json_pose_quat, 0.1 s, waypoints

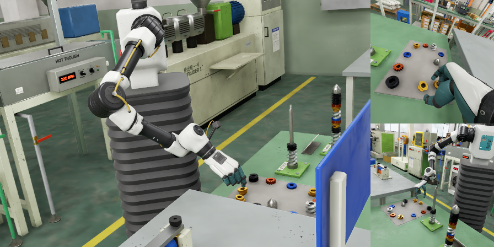R 247 -443 53, 28 22 -93, 62 -79 1, 30, tips 15 16 124, 15 77 125, 6 44 74, -10 40 66, -21 39 59. Base. Camera 38 -1714 728, 4 94 -33, 99 -8 -11
{"arm": {"position": [0.247, -0.443, 0.053], "rotation": [0.056, -0.929, -0.323, -0.172], "gripper": 0.030, "thumb": [0.015, 0.016, 0.124], "index": [0.015, 0.077, 0.125], "middle": [0.006, 0.044, 0.074], "ring": [-0.010, 0.040, 0.066], "little": [-0.021, 0.039, 0.059]}, "base": [0.000, 0.000, 0.000]}

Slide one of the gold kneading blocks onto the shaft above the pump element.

{"arm": {"position": [0.263, -0.438, 0.031], "index": [0.015, 0.078, 0.125], "little": [-0.021, 0.040, 0.059]}}
